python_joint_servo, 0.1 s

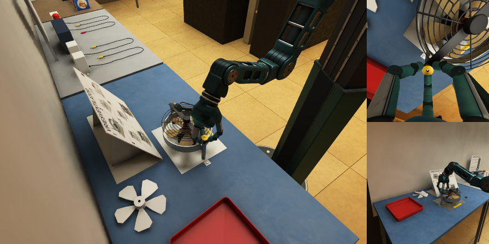R joints -30 16 96 8 -73 169, 468 239 134, 0 0 -100, -75 -66 0, 23, tips 0 -20 152, 17 10 153, -17 10 153. Torso joints 841. Base. Camera 546 717 717, -1 -69 -72, -100 5 -4
arm.servo_j([-0.519, 0.287, 1.671, 0.135, -1.269, 2.948])
arm.gripper.move(0.023)
arm.move_thumb(0.000, -0.020, 0.152)
arm.move_index(0.017, 0.010, 0.153)
arm.move_middle(-0.017, 0.010, 0.153)
torso.move(0.841)
base.move(0.000, 0.000, 0.000)

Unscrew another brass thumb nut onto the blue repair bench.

arm.servo_j([-0.473, 0.311, 1.635, 0.339, -1.335, 2.639])
arm.gripper.move(0.007)
arm.move_thumb(0.000, -0.016, 0.150)
arm.move_index(0.011, 0.006, 0.150)
arm.move_middle(-0.012, 0.007, 0.150)
